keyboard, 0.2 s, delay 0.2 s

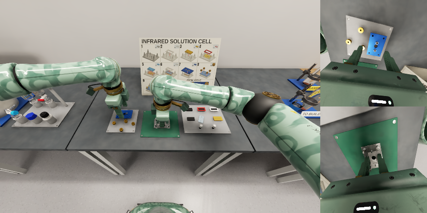R 9 441 289, 0 100 1, -1 1 -100, 22. L -174 404 333, 1 100 1, 2 -1 100, 62. Base. Head 1 49. Camera 461, 0 75 66, 100 0 0

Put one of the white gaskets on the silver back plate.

R> r1 z15
